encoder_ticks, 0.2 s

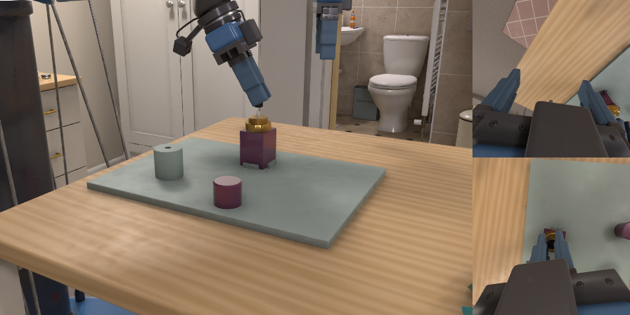R joints -43 5 88 -13 -68 29, 465 77 933, 45 13 -88, 28 -96 0, 14. L joints 16 10 95 0 -105 10, 482 331 982, 0 0 -100, 44 -90 0, 94. Torso joints 845. Camera 828 -617 1089, -48 82 -32, 86 50 -1
1561,2104,3048,1900,1276,2374,14,2231,2166,3123,2050,854,2162,94,845

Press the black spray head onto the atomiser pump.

1558,2104,3049,1899,1275,2377,0,2231,2166,3123,2050,854,2162,94,845
